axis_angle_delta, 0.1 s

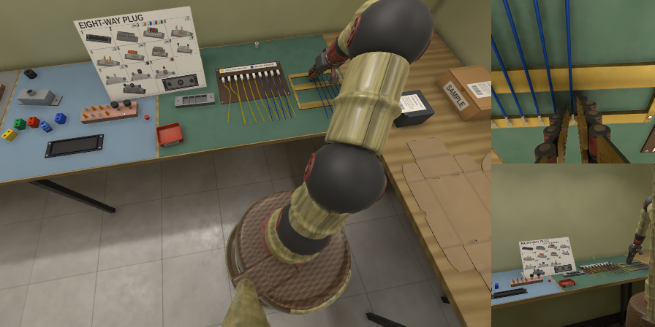R 559 -475 27, 45 -14 -88, 31 95 0, 10. Base. Camera 29 158 737, 37 -20 -91, -47 -88 0

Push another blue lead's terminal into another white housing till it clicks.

position: 0.0 0.0 -0.2; rotation: 1.00 -0.04 -0.06 0.1; gripper: 0.0
base: 0.0 0.0 0.0
